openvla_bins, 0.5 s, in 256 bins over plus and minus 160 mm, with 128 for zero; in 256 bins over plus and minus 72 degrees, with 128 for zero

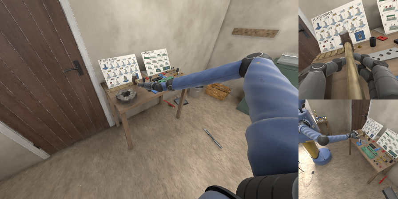R -78 -144 980, -61 -19 77, 79 -3 62, 12, tips 0 -15 175, 15 22 179, -15 18 178. Base. Head -14 38. Camera 1379, 0 -78 -62

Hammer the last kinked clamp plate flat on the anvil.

91 108 48 127 124 127 0 128 131 126 128 125 126 128 123 126 128 128 128 128 128
